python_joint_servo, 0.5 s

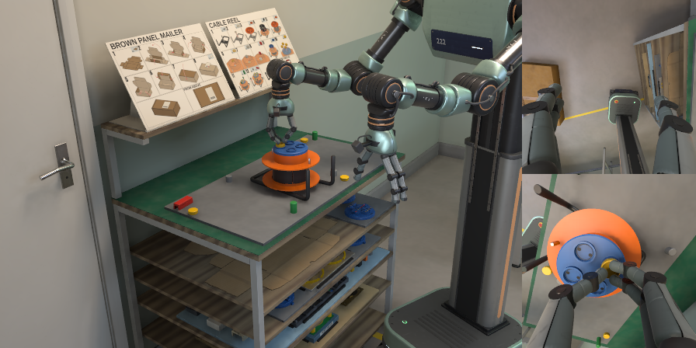R joints 25 19 83 18 -107 39, 538 -368 184, 1 -1 -100, 75 -66 1, 2, tips 0 -11 144, 12 9 145, -12 7 145. L joints 53 0 55 0 -107 90, 657 237 269, 0 0 -100, 0 -100 0, 126, tips 0 75 145, 12 -74 147, -12 -74 147. Torso joints 903. Base. Camera 1536 1170 853, -47 -79 -40, -85 52 -4
right.servo_j([0.432, 0.335, 1.446, 0.312, -1.875, 0.673])
right.gripper.move(0.002)
right.move_thumb(0.000, -0.011, 0.144)
right.move_index(0.012, 0.009, 0.145)
right.move_middle(-0.012, 0.007, 0.145)
left.servo_j([0.917, -0.002, 0.953, -0.002, -1.868, 1.572])
left.gripper.move(0.126)
left.move_thumb(0.000, 0.075, 0.145)
left.move_index(0.012, -0.074, 0.147)
left.move_middle(-0.012, -0.074, 0.147)
torso.move(0.903)
base.move(0.000, 0.000, 0.000)

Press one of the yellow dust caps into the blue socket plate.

right.servo_j([0.434, 0.321, 1.369, 0.296, -1.811, 0.653])
right.gripper.move(0.000)
right.move_thumb(0.000, -0.008, 0.143)
right.move_index(0.012, 0.007, 0.146)
right.move_middle(-0.012, 0.005, 0.146)
left.servo_j([0.939, -0.005, 0.905, -0.006, -1.847, 1.574])
